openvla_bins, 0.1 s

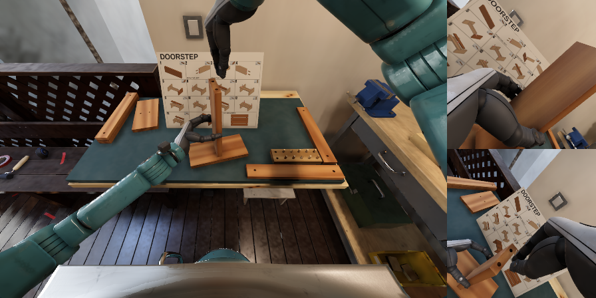R -7 -181 341, 0 63 78, -43 -70 57, 0, tips 14 39 125, 17 50 125, 6 43 74. L -29 -73 493, 97 -21 16, 26 76 -59, 68, tips 17 -5 125, 21 -88 125, 4 -89 125. Base. Head 0 52. Camera 508, 0 -62 -78

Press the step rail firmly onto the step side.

125 127 129 128 128 128 0 128 128 128 128 128 128 128 128 128 128 128 128 128 128 128 143 128 128 128 128 128 128 128 128 128 128 128 128 128 128
